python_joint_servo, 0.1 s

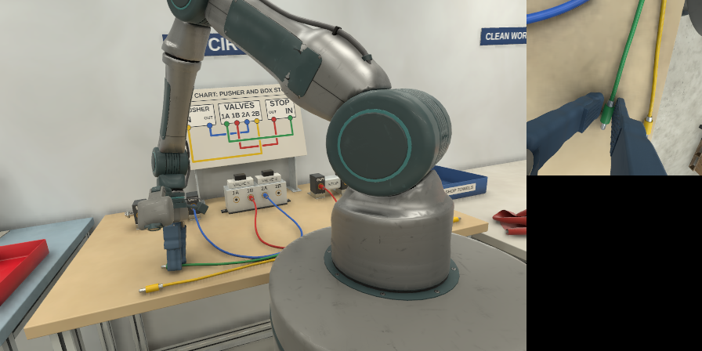R joints -47 46 108 22 41 -60, 302 384 873, -33 1 -95, -94 3 33, 17. Torso joints 247. Base. Camera -332 178 1230, 97 -3 -24, -5 -100 -8
arm.servo_j([-0.826, 0.796, 1.893, 0.385, 0.710, -1.040])
arm.gripper.move(0.017)
torso.move(0.247)
base.move(0.000, 0.000, 0.000)

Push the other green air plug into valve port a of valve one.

arm.servo_j([-0.827, 0.801, 1.893, 0.387, 0.707, -1.041])
arm.gripper.move(0.000)
